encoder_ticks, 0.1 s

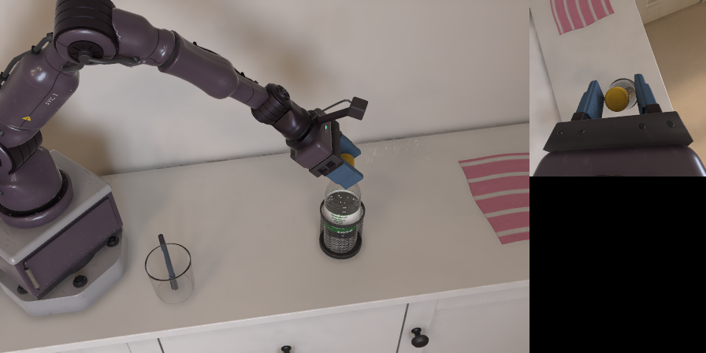R joints -16 40 34 104 74 -22 98, 408 350 1005, 57 39 -72, 57 -82 0, 50. Camera 740 -250 1646, -47 54 -70, 79 61 -5
1863,2505,2435,3230,2893,1798,3161,50

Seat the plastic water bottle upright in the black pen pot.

1871,2465,2441,3261,2920,1804,3149,80
